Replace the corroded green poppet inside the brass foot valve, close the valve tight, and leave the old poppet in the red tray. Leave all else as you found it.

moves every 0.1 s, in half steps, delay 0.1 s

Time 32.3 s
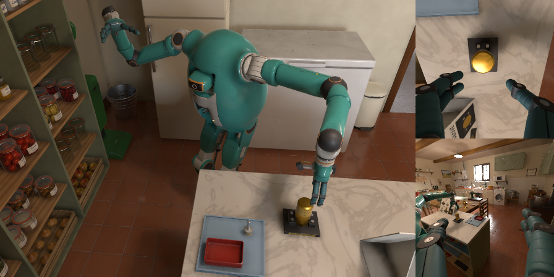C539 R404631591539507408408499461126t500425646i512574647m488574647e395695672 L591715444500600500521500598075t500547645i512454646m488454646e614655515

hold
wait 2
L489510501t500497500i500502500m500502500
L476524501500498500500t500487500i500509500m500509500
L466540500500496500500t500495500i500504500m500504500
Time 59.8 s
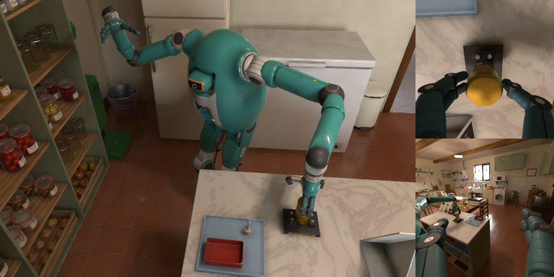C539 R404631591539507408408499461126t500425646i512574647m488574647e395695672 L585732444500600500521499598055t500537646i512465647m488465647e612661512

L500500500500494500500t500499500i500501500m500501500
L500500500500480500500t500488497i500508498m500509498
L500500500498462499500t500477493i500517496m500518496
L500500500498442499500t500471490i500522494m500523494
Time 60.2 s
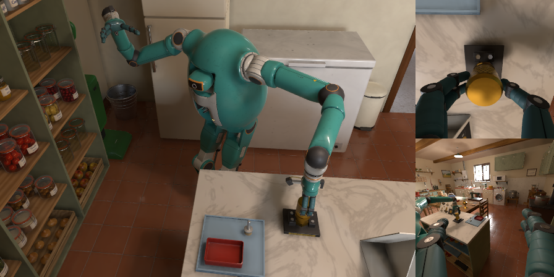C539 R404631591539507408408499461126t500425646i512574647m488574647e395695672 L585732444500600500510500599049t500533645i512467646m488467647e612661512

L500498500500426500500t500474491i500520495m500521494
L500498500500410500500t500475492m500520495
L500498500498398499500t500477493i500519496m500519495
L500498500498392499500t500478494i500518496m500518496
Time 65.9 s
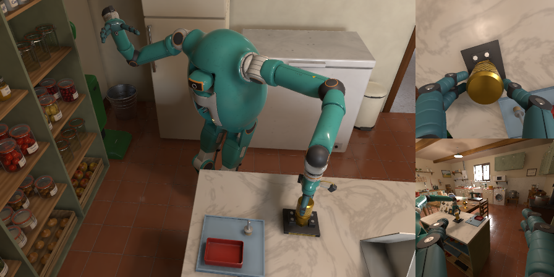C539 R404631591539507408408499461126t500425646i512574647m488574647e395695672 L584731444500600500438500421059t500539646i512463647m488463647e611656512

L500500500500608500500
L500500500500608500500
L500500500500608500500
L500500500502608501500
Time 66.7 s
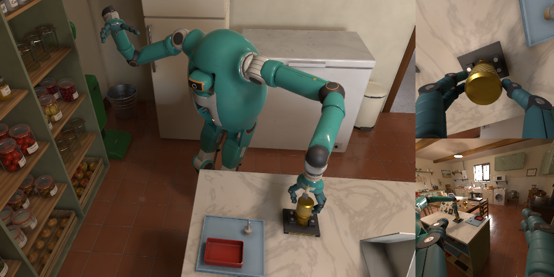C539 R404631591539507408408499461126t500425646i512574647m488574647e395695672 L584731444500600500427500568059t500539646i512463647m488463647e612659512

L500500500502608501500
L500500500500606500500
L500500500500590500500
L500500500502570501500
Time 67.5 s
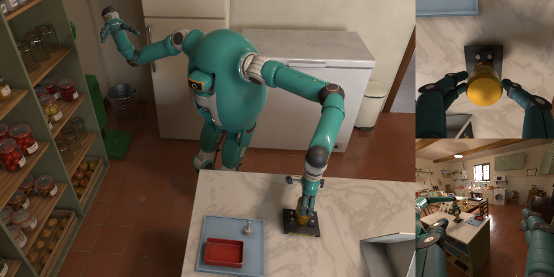C539 R404631591539507408408499461126t500425646i512574647m488574647e395695672 L584731444500600500522500598059t500539646i512463647m488463647e612661512

hold
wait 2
L500502500
hold
hold
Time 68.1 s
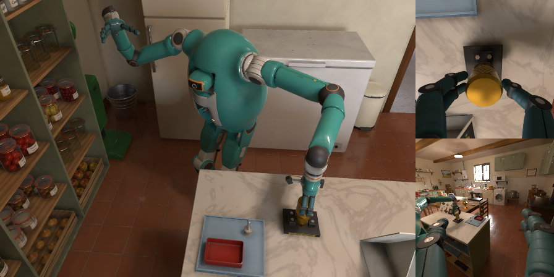C539 R404631591539507408408499461126t500425646i512574647m488574647e395695672 L584731444500600500522500598059t500539646i512463647m488463647e612661512

hold
Lt500491500i500508500m500505500
L500500500500498500500t500490500i500510500
Lt500495500i500505500m500505500
L500500500500496500500t500500499i500500499m500501500
L500500500500480500500t500486497i500510498m500510498
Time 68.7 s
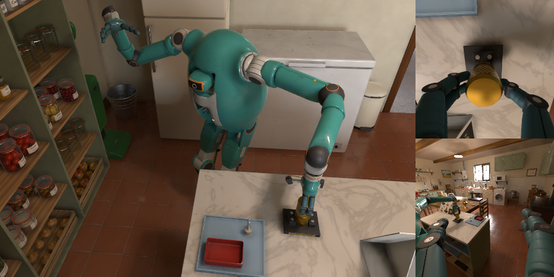C539 R404631591539507408408499461126t500425646i512574647m488574647e395695672 L584731444500600500521500598051t500534646i512467647m488466647e612661512

L500500500500462500500t500472491i500521495m500520495
L500500500498444499500t500463485i500528491m500528491
L500498500498428499500m500527492
L500498500498412499500i500528492m500528492
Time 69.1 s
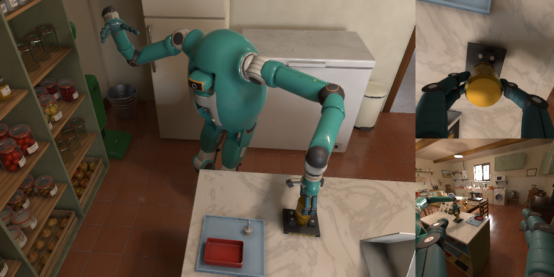C539 R404631591539507408408499461126t500425646i512574647m488574647e395695672 L584732444500600500487500599047t500531645i512468646m488467647e612660512

L501498498500400500500t500466486i500529491
L501498498500396500500
L502496501498396499500
L502496501498396499500
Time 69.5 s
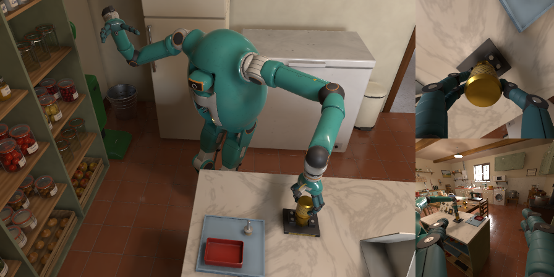C539 R404631591539507408408499461126t500425646i512574647m488574647e395695672 L584732444500600500423500563047t500531645i512468646m488467647e612659512

L502496501500396500500
L502496504500394500500
L502496504501394498500e495484496
L501496506501396498500
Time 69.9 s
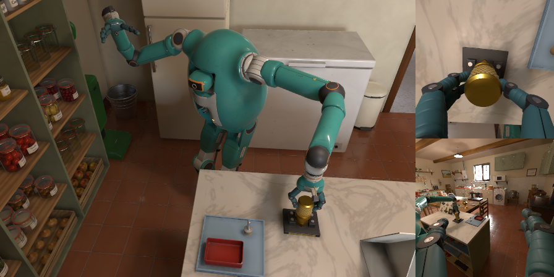C539 R404631591539507408408499461126t500425646i512574647m488574647e395695672 L584731443500600499401500488047t500531645i512468646m488467647e612657512

L501496506501400498500
L499496507500414500500
L498496506500430500500
L498496506501450498500
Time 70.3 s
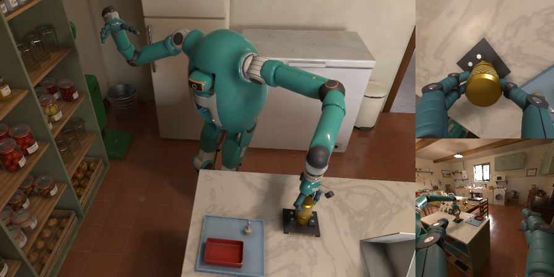C539 R405631591539507408408499461126t500425646i512574647m488574647e395695672 L585731443500600499431499427047t500532645i512468646m488468647e611656512

L498496506501468498500
hold
L499498504502496501500
hold
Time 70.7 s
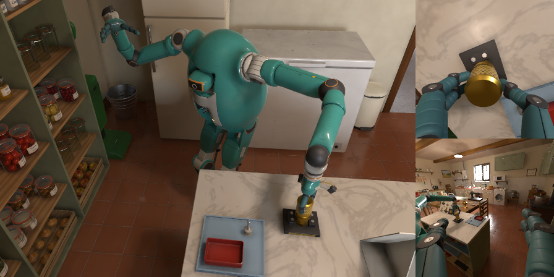C539 R404631591539507408408499461126t500425646i512574647m488574647e395695672 L585731443500600499448499415046t500531645i512468646m488468647e611655512

hold
L499488504
L499474504
L499460502
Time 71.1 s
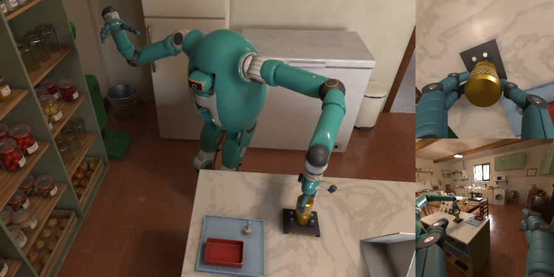C539 R404631591539507408408499461126t500425646i512574647m488574647e395695672 L584729444500600500448500414046t500531645i512468646m488467647e612655512

L507450504
L535456514
L566470526
L590488536
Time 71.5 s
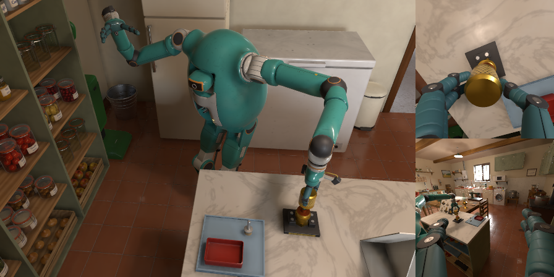C539 R404631591539507408408499461126t500425646i512574647m488574647e395695672 L590720446500600500448500415046t500531645i512468646m488467647e617656518

L599502540
L600512542
L596524541
L574556530
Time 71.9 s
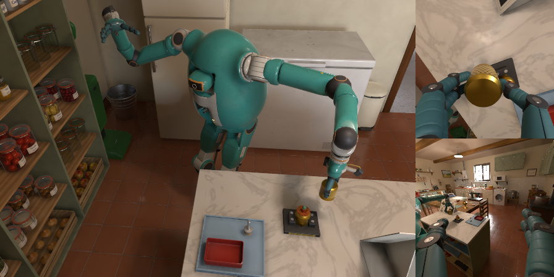C539 R404631591539507408408499461126t500425646i512574647m488574647e395695672 L612721454500600500448499415046t500531645i512468646m488467647e625661530

L544586519
L521592507
L506582502
L500564500
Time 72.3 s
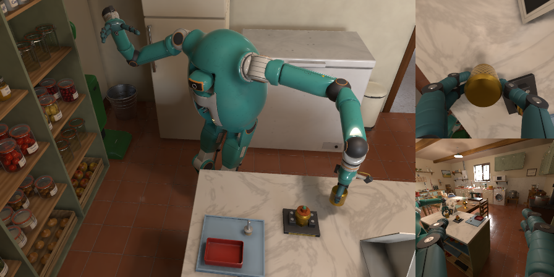C539 R404631591539507408408499461126t500425646i512574647m488574647e395695672 L621739458500600500448500415046t500531645i512468646m488467647e625669531

L500550500
L500536500
L499524502
hold
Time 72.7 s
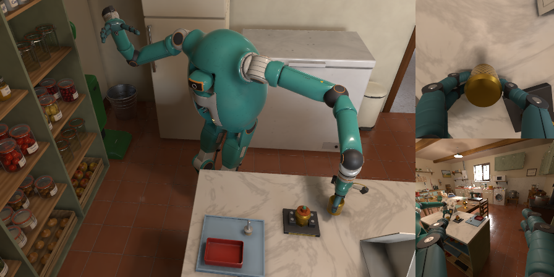C539 R404631591539507408408499461126t500425646i512574647m488574647e395695672 L621749458500600500448500415046t500531645i512468646m488467647e625673531

L500504500
hold
hold
L500500500
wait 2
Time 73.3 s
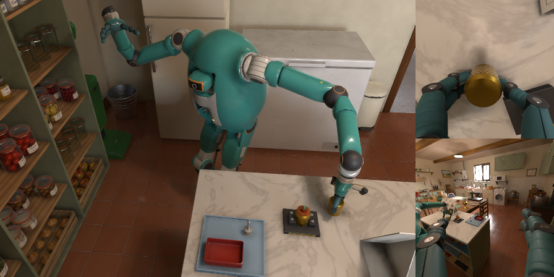C539 R404631591539507408408499461126t500425646i512574647m488574647e395695672 L621750458500600500448500415046t500531645i512468646m488467647e625673531

R500500500
L500500500
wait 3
L500502500t500476493i500521495m500520495
L500504500500498500500t500493499i500506499m500506499
Lt500501500i500499500m500499500
L500502500t500502500i500498500m500498500
L500492500t500503500i500497500m500497500
L500474500500502500500t500504500i500496500m500496500
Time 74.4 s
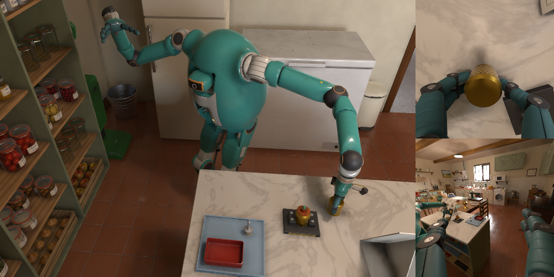C539 R404631591539507408408499461126t500425646i512574647m488574647e395695672 L621749458500600500449500414052t500534645i512466647m488465647e625673531

L498450499t500506500i500495500m500495500
L496432499i500497500m500497500
L479418493i500498500m500499500
L457416483
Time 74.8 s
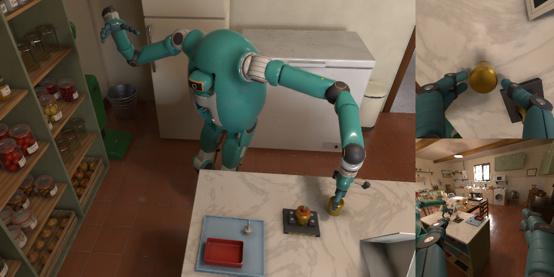C539 R404631591539507408408499461126t500425646i512574647m488574647e395695672 L620737458500600499448499415061t500539645i512462647m488461647e626665531

L426440470
L401470460
L394486456
L400490458
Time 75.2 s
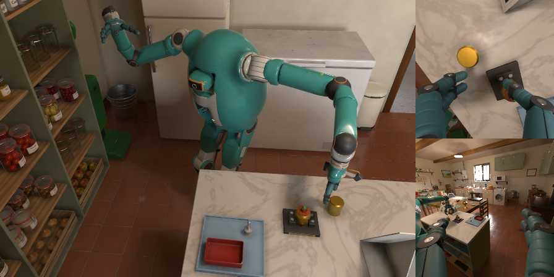C539 R404631591539507408408499461126t500425646i512574647m488574647e395695672 L602726451500600499448500415062t500540645i512461647m488461647e620660522

L416498467
L438508475
L466518485
L487522494
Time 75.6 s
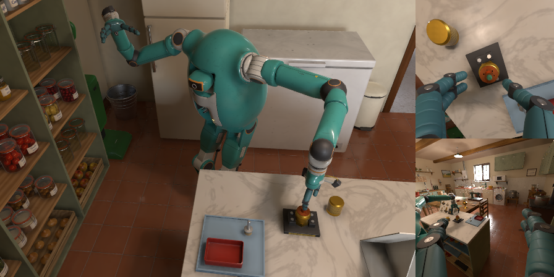C539 R404631591539507408408499461126t500425646i512574647m488574647e395695672 L585727444500600500448500415062t500540645i512461647m488461647e612657513

L498516499
hold
hold
hold
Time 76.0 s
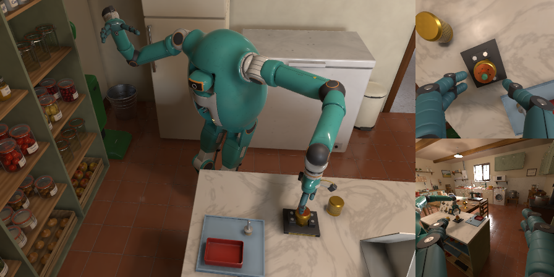C539 R404631591539507408408499461126t500425646i512574647m488574647e395695672 L584729444500600500448500415062t500540645i512461647m488461647e612657512

L500504500t500492500i500508500m500508500
L500508500t500488500i500512500m500512500
L500510500t500488500i500512500m500512500
L500510500t500488500i500512500m500512500
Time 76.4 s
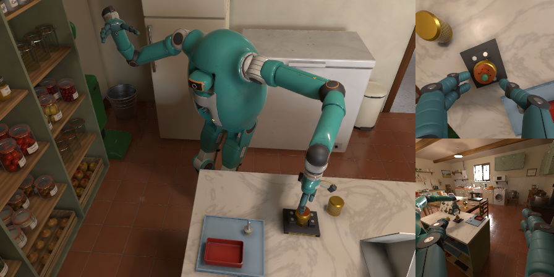C539 R404631591539507408408499461126t500425646i512574647m488574647e395695672 L584731444500600500448500415043t500530645i512471647m488470647e612657512

L500510500t500496499i500503499m500504499
L500510500t500485496i500512497m500512497
L500510500t500498500i500502500m500502500
L500510500t500488497i500510498m500510498
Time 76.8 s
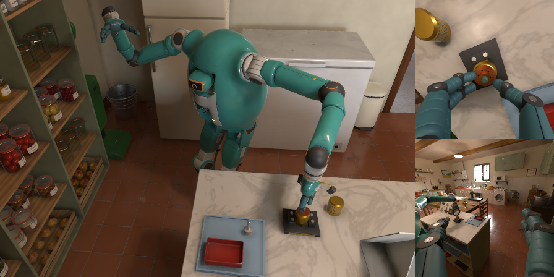C539 R404631591539507408408499461126t500425646i512574647m488574647e395695672 L584733444500600500448500415021t500518643i512480645m488480645e612658512

L500510500t500504502i500499501m500499501
L500510500
L500512500
L500512500i500498501m500498501
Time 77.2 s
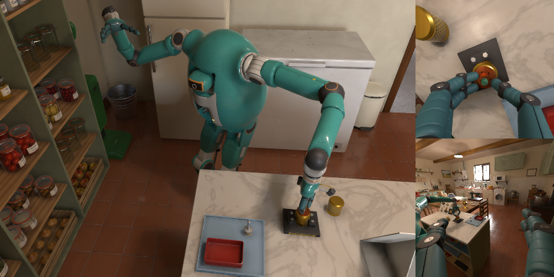C539 R404631591539507408408499461126t500425646i512574647m488574647e395695672 L584735444500600500448500415024t500521645i512480646m488480646e611659512

L500510500
L500510500
L500500500
hold
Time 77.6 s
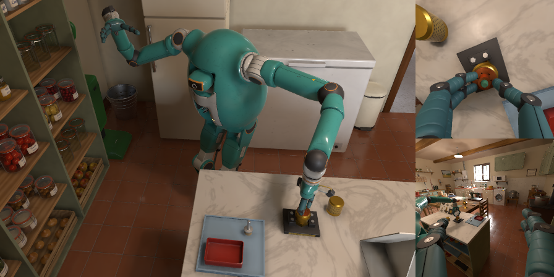C539 R404631591539507408408499461126t500425646i512574647m488574647e395695672 L584736444500600500448500415025t500522645i512479646m488480646e611659511

hold
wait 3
Lt500496500i500505500m500505500
hold
Lt500496500i500505500m500505500
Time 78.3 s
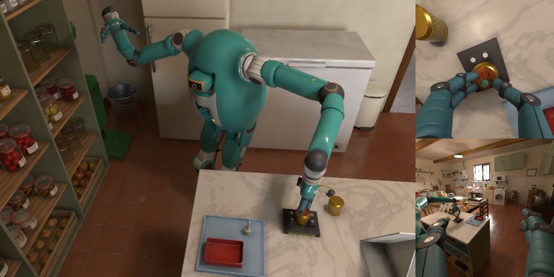C539 R404631591539507408408499461126t500425646i512574647m488574647e395695672 L584736444500600500448500415020t500519645i512482647m488482647e611659512

Lt500496500i500505500m500505500
Lt500501500i500505500m500505500
Li500502500m500505500
Li500500499m500505500
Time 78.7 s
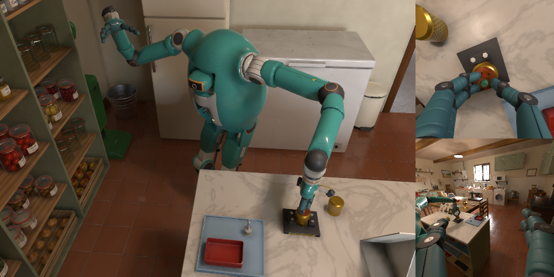C539 R404631591539507408408499461126t500425646i512574647m488574647e395695672 L584736444500600500448500415015t500519645i512486647m488488647e611659512

Li500499500m500505500
Lt500499500i500501500m500501500
Lt500494498i500505499m500504498
Lt500489496i500509497m500507496
Lt500491497m500507497
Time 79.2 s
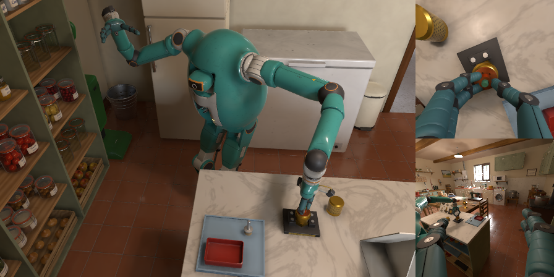C539 R404631591539507408408499461126t500425646i512574647m488574647e395695672 L584736444500600500448500415011t500518645i512488646m488491646e611659512

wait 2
L500490500
L500478500t500492497
L500466500t500491497
L499458504m500507497
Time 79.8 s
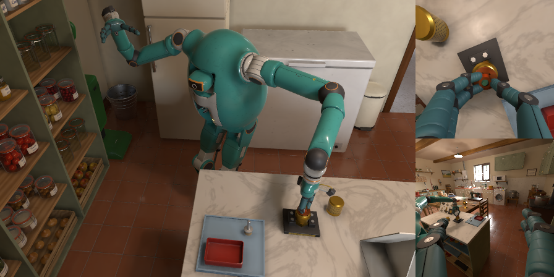C539 R404631591539507408408499461126t500425646i512574647m488574647e395695672 L584733444500600500448500415011t500517645i512488646m488491646e612658512

L501458521t500490496i500508497m500508497
L504464545t500489496i500509497m500509497
L506482575
L506498599
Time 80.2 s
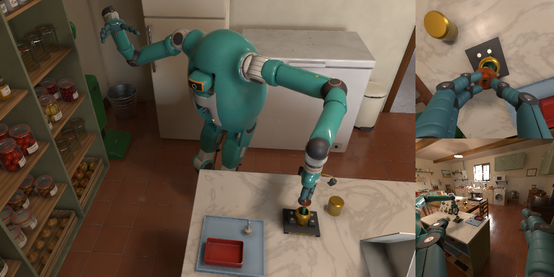C539 R404631591539507408408499461126t500425646i512574647m488574647e395695672 L585725451500600499448499415011t500517645i512488646m488491646e619659521

L507508610
L507518607e542548584
L504548583e528556567
L501578558
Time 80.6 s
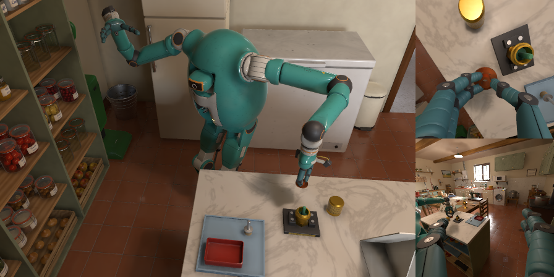C539 R404631591539507408408499460126t500425646i512574647m488574647e395695672 L587728474500600499448499415011t500517645i512488646m488491646e629668539

L502588533503500500500
L500582513
L499566502
L500550500
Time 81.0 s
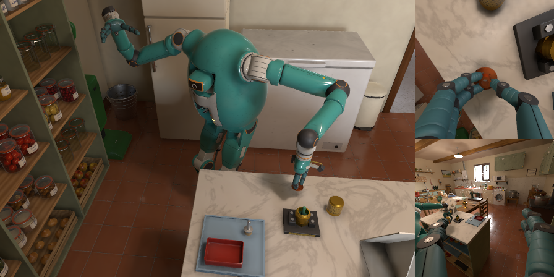C539 R404631591539507408408499461126t500425646i512574647m488574647e395695672 L587746480500600500448500415011t500517645i512488646m488491646e629674540

L502534501
L502522501
L500512500
hold
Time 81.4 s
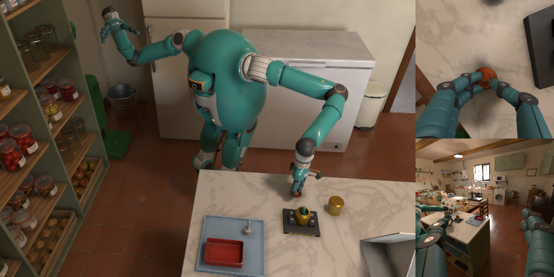C539 R404631591539507408408499461126t500425646i512574647m488574647e395695672 L587753480500600500448500415010t500517645i512488646m488491646e628676540

hold
hold
L501500498
hold
hold
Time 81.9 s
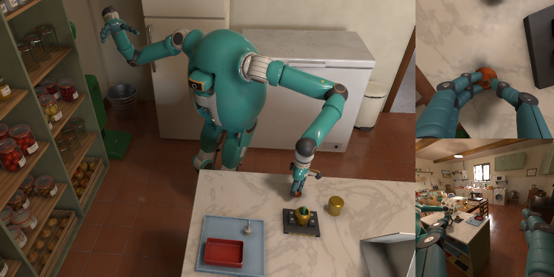C539 R404631591539507408408499461126t500425646i512574647m488574647e395695672 L587753480500600500448500415011t500517645i512488646m488491646e628676540

hold
L500500500
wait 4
L500504500t500495498i500504498m500504498
L499506502500498500500t500501500i500499500m500499500
Lt500502500i500498500m500498500
Lt500503500i500497500m500497500
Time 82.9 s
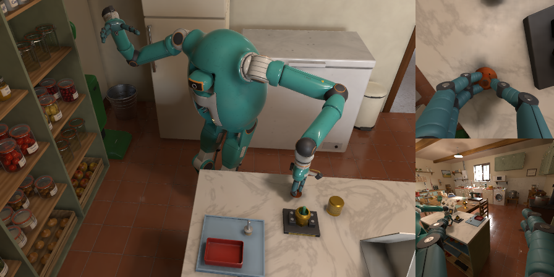C539 R404631591539507408408499461126t500425646i512574647m488574647e395695672 L587753480500600500449500414012t500518645i512487646m488490646e628676540

L500494500t500503500i500497500m500496500
L500478500500502500500
L500454500i500498500
L498434499500502500500t500499500i500497500m500494500
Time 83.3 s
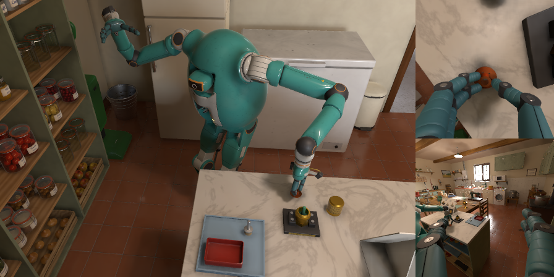C539 R404631591539507408408499461126t500425646i512574647m488574647e395695672 L587749480500600500448500415018t500521645i512484646m488487646e629674541

L498418483496510499500
L497412463493522496500t500499501
L493434442488536493500
L493464424482544490500
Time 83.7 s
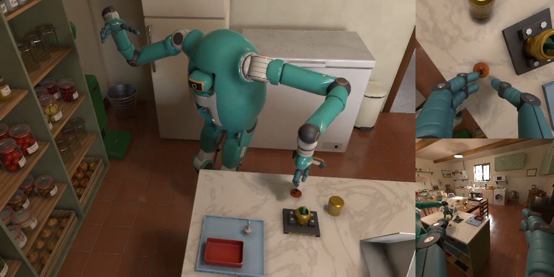C539 R404631591539507408408499461126t500425646i512574647m488574647e395695672 L587731475502600495438497422021t500520645i512482646m488482646e628667537

L492480416481548489500
L492484416480550486500
L493486421482548485500
L493490427484544484500
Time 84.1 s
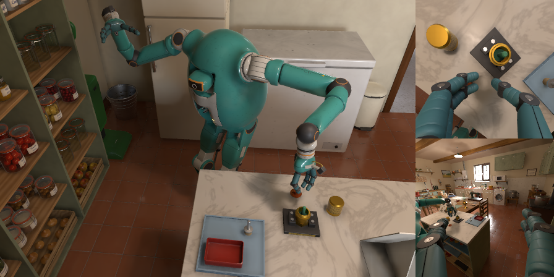C539 R404631591539507408408499461126t500425646i512574647m488574647e395695672 L584727456506598479413495450022t500520646i512481646m488481646e624664528

L494512441487534487500
L496532461490524490500
L498536480495512493500
L499530494
